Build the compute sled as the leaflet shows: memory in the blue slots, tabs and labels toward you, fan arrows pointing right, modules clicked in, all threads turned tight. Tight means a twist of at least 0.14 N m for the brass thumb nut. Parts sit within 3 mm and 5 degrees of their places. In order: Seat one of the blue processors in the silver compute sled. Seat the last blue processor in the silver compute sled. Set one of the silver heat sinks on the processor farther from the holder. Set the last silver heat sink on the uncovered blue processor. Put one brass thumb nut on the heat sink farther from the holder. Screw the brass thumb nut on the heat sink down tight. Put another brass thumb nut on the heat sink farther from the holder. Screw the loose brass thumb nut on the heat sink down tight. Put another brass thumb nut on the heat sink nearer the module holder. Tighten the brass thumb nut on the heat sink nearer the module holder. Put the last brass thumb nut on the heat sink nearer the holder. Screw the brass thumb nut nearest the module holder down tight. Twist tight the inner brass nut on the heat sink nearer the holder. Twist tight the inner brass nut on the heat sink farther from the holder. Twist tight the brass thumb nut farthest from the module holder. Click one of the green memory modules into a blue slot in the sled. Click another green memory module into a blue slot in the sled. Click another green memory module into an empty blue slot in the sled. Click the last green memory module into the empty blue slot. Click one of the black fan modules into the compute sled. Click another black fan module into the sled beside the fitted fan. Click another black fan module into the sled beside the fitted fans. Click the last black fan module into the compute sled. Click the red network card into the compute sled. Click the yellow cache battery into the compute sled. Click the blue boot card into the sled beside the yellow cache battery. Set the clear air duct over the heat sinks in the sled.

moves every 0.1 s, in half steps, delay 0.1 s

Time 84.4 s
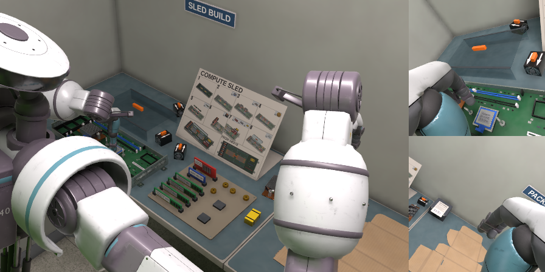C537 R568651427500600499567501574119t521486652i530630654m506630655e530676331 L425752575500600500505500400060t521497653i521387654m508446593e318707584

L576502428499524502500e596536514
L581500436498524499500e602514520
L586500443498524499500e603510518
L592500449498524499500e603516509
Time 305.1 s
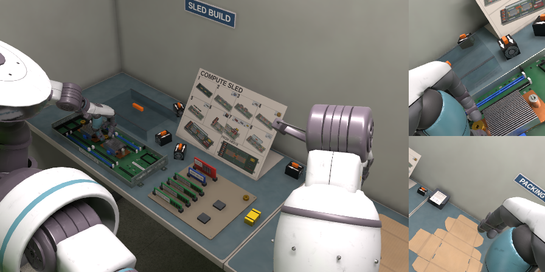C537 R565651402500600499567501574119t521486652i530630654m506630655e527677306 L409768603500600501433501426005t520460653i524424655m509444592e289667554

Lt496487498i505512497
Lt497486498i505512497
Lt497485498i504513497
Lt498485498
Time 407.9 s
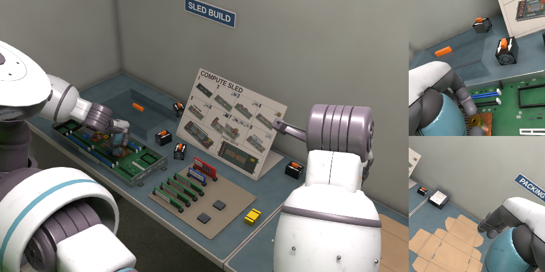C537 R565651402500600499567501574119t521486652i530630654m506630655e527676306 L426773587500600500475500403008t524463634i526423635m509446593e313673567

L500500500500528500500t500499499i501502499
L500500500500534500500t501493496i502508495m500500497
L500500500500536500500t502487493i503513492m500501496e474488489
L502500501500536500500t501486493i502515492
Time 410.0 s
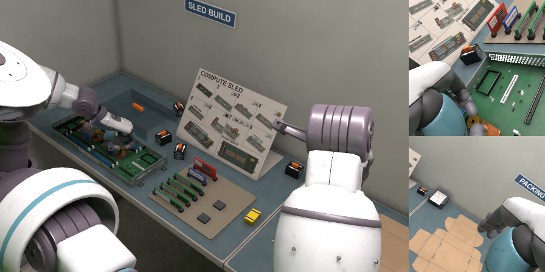C537 R565651402500600499567501574119t521486652i530630654m506630655e527677306 L428773587499600501403500475005t527461633i527426636m509445579e303667563

hold
Lt498485493m500499499
L500500500
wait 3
Lt499486494
Lt499493497i501508496
Lt500501500i500501500
Li500499500
hold
Lt499500500i500499500
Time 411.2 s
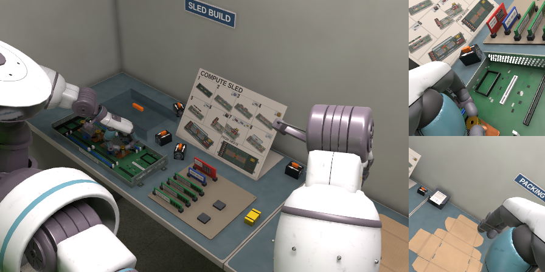C537 R565651402500600499567501574119t521486652i530630654m506630655e527677306 L428773586500600501403500475008t526463633i526425636m509444579e303667563

Lt500501500i500499500
Lt499505500i499494500m500500501
Lt499509502i499490499m500501507
Lt498506500i499492499m500502509
Lt499501500i500497500m500502509
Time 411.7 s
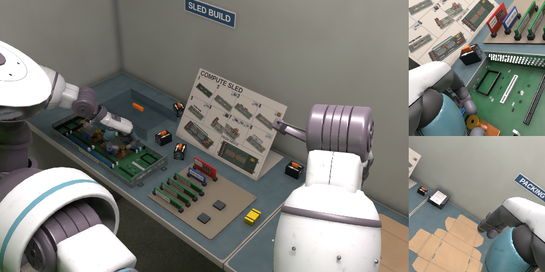C537 R565651402500600499567501574119t521486652i530630654m506630655e527677306 L428773587500600500403500475015t526467633i526419636m509445581e303667562

Lt499497499m500500507
Li500501500m500500505
hold
hold
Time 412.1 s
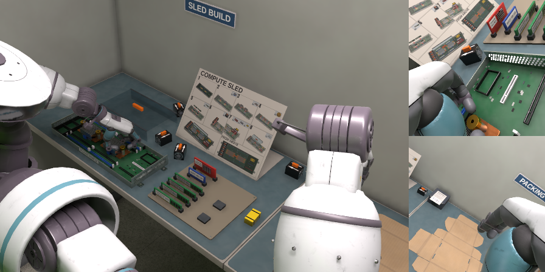C537 R565651402500600499567501574119t521486652i530630654m506630655e527677306 L428773587500600500403500475017t524468633i526416635m509446591e303667562

L499500502500486500500
L498500503500472500500
L498500503500466500500
L497500501500464500500
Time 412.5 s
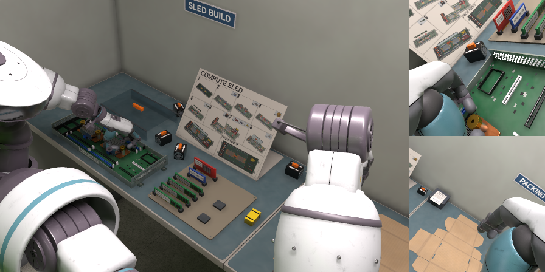C537 R565651402500600499567501574119t521486652i530630654m506630655e527677306 L427773587499600500407499463016t524467633i525416635m509446592e302668562

L498498499500464500500
L500498500502464501500
L500500500502464501500
L500502500501464498500e510504506
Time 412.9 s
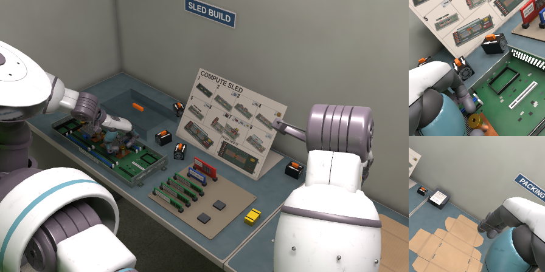C537 R565651402500600499567501574119t521486652i530630654m506630655e527677306 L427773587499600500419499442016t524467633i525416635m509446592e301670562

L498500499501464498500
L500498500502464501500
L501500498502464501500
L499500497502466501500
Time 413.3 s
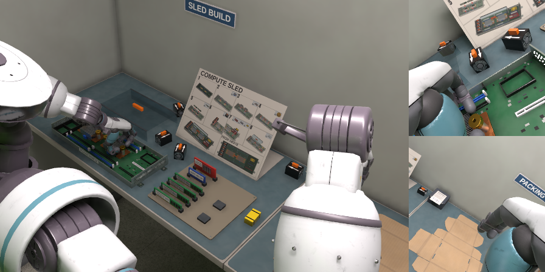C537 R565651402500600499567501574119t521486652i530630654m506630655e527677306 L427773587500600500441500420016t524467633i525416635m509446592e305672564

L498502499500466500500
L501500498500464500500
L499502497501464503500
L501500498501468503500e533502515
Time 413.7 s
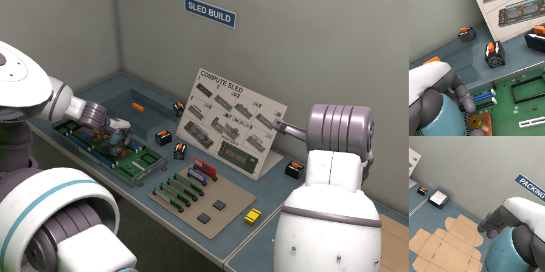C537 R565651402500600499567501574119t521486652i530630654m506630655e527677306 L427773587500600500461500408016t524467633i525416635m509446592e309674565

L501500498500480500500
hold
hold
hold
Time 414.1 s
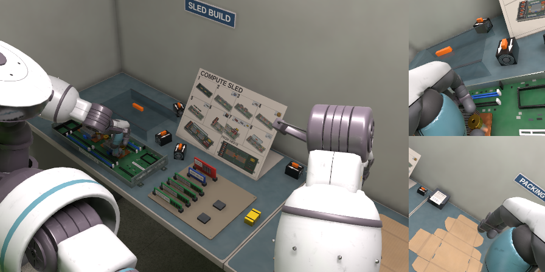C537 R565651402499600499567501574119t521486652i530630654m506630655e527677306 L426773587500600500476500403016t524467633i525416635m509446592e313674567

L502498501499502502500i500502500
Lt500497500i501505500
hold
Lt500496500i501505500
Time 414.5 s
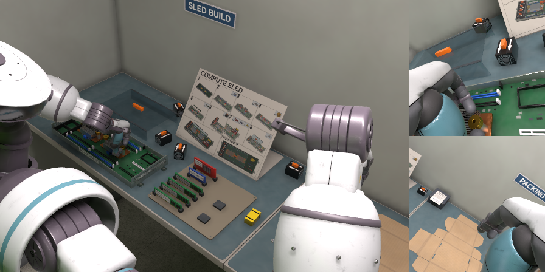C537 R565651402500600499567501574119t521486652i530630654m506630655e527677306 L427773587500600500475500403014t524467633i526418635m509446592e313674567

Li500505500
L500500500500502500500t500498500i500505500
L500500500500514500500t500503500i500505500
L500500500500528500500t500499499i500503499
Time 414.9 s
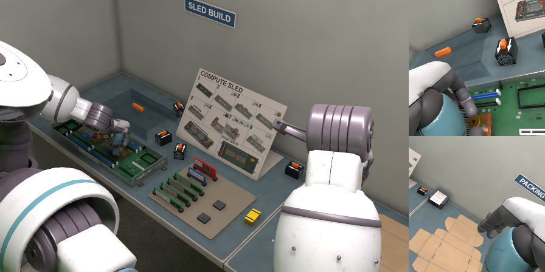C537 R565651402500600499567501574119t521486652i530630654m506630655e527677306 L427773587499600500475500403008t524463633i526424636m509446592e313674567

L500500500500536500500t501491496i502508495m500500497
L500500500500536500500t502485494i503513492m500501496
L500500500500536500500t501485494i503514492m500500496
L500500500498536499500t501484494i503516492m500500496e476488489
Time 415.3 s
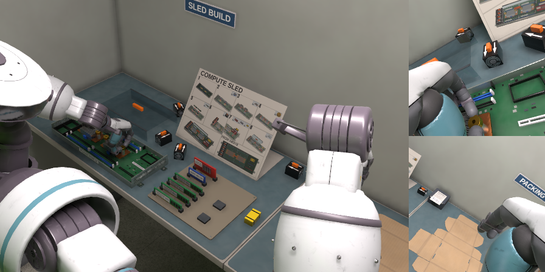C537 R565651402500600499567501574119t521486652i530630654m506630655e527677306 L427773587499600500453500412006t525462632i527425635m509446590e308673565

L502500501498536499500m500500496
L503500499498536499500i503517492m500500496
L504502498498536499500i502517491m500500496
L504502498498536499500
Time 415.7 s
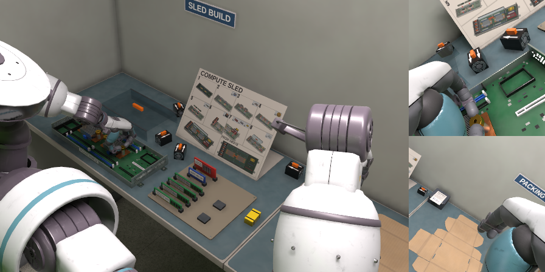C537 R565651402500600499567501574119t521486652i530630654m506630655e527676306 L427773587499600500431499428004t526460632i528426636m509446585e303671562

L501502498500536500500m500500496
L503502499500536500500
L503502499500536500500e505486503
L503502499498538499500m500498499
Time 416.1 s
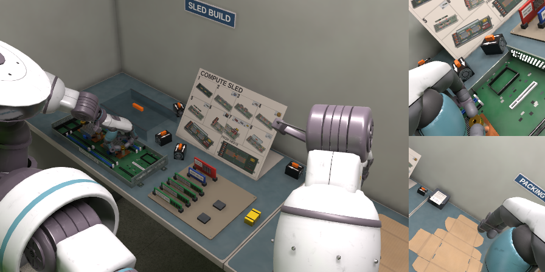C537 R565651402500600499567501574119t521486652i530630654m506630655e527677306 L427772587499600500414499448004t527461633i526426636m509446580e301670562

L503504499498538499500
L500502500500534500500
L499502502500522500500
Lt496484492m500500499
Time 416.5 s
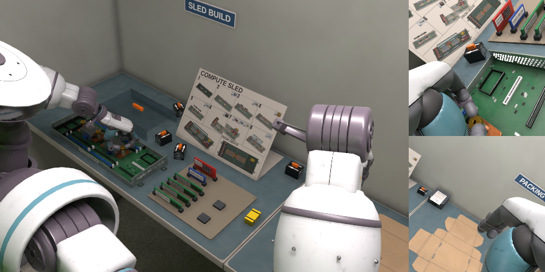C537 R565651402500600499567501574119t521486652i530630654m506630655e527677306 L428772587499600500404499473006t529461633i526426636m509444579e303667562

L499504502
hold
L500500500
hold
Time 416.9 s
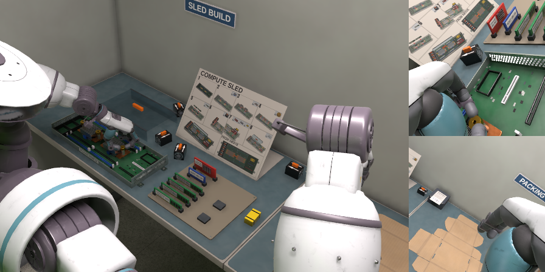C537 R565651402500600499567501574119t521486652i530630654m506630655e527677306 L428772587499600500403499476006t529461633i526426636m509444578e303667563

hold
hold
L500500500500500500500t495484492
hold
hold
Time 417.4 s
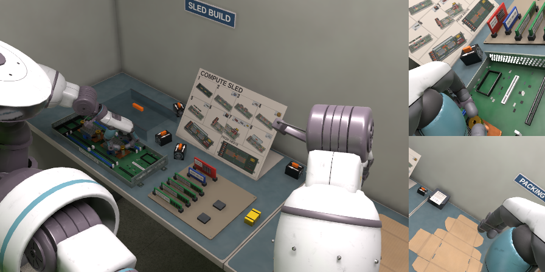C537 R565651402500600499567501574119t521486652i530630654m506630655e527677306 L428772587499600500403499475006t529461633i526426636m509444578e303667563

hold
Lt497485493
Lt497493497i502508496
Lt500501500i500501500
Li500499500
Lt500501500
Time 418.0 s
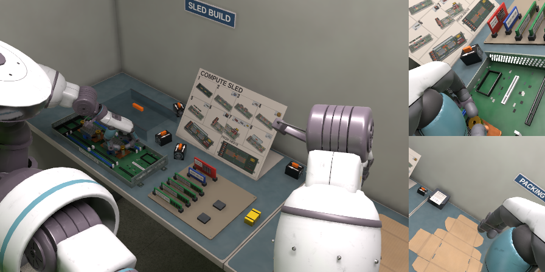C537 R565651402500600499567501574119t521486652i530630654m506630655e527677306 L428772587499600500403499475007t529462633i527426636m509444578e303667563

Lt500501500i500499500
Lt500502500i500498500
Lt499506500i499494499m500500502
Lt497508500i499490499m500501507
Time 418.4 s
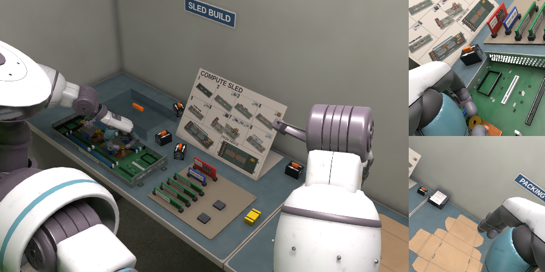C537 R565651402500600499567501574119t521486652i530630654m506630655e527677306 L428772587499600500403499476010t529464633i526423636m509444578e303667563

Lt496504500i499493499
Lt497500500i500498500m500500507
Lt498498500m500500507
Lm500500507
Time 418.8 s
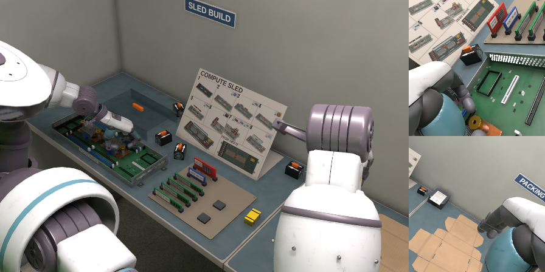C537 R565651402500600499567501574119t521486652i530630654m506630655e527677306 L428772587499600500403499476018t525469633i525416635m509445587e303667563

Lt499499500
hold
hold
L500494500
L499486502
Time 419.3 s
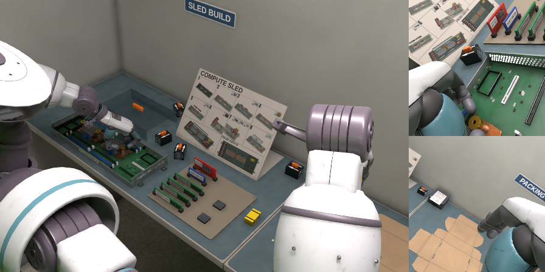C537 R565651402500600499567501574119t521486652i530630654m506630655e527677306 L428772587499600500403499476016t524467633i526416635m509445592e303667563

L493470508500498500500
L485454514500494500500
L470452529500484500500
L451464545500474500500
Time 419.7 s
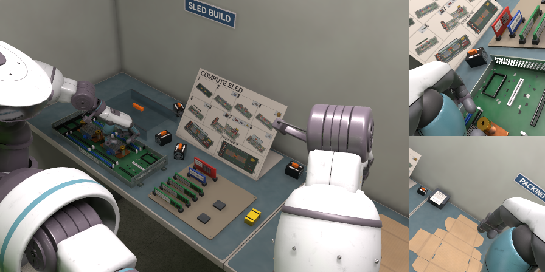C537 R565651402499600499567501574119t521486652i530630654m506630655e527677306 L425765589499600500404499472016t524467633i526416635m509445592e297665559

L437480556500468500500
L433492560500468500500
L440504556500470500500
L451518545502474501500
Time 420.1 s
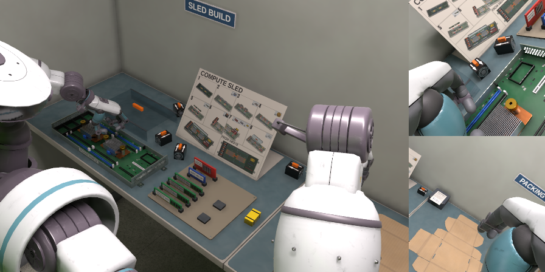C537 R565651402500600499567501574119t521486652i530630654m506630655e527677306 L412761602499600500413499451016t524467633i526416635m509445592e288666553

L467526529502482501500
L485526514
L495516504
L499508502
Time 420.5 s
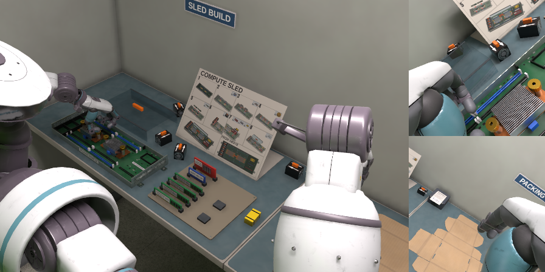C537 R565651402500600499567501574119t521486652i530630654m506630655e527677306 L406765607499600500419499442016t524467633i526416635m509445592e287667552

hold
L500500500500498500500
hold
hold
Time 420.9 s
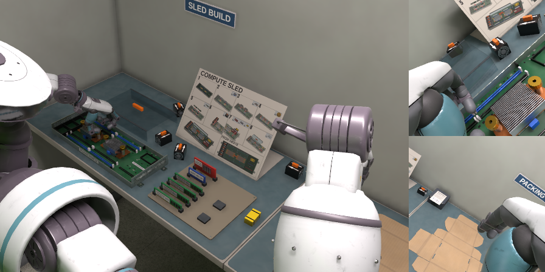C537 R565651402500600499567501574119t521486652i530630654m506630655e527677306 L406766607499600500419499441016t524467633i526416635m509445592e287667552

L501502498500498500500
L503506495500486500500e507498504
L504510489501472498500
L509512484501464498500
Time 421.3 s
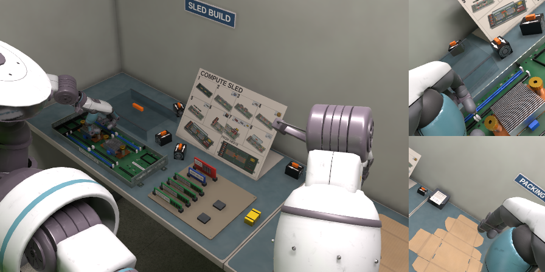C537 R565651402500600499567501574119t521486652i530630654m506630655e526676306 L406767607500600500424500435016t524467633i526416635m509445592e288667553

L507516483502462501500
L507514488502464501500
L504514493500464500500e525502517
L502514497500462500500e528502519
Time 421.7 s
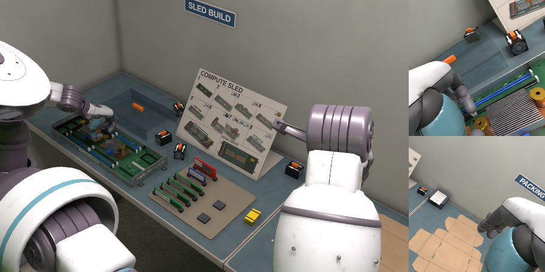C537 R565651402500600499567501574119t521486652i530630654m506630655e527676306 L408770603500600500444500417016t524467633i526416635m509445592e291668555

L503510499503462499500e527502518
L501510498502464501500
L499510497500466500500
L498506499500480500500
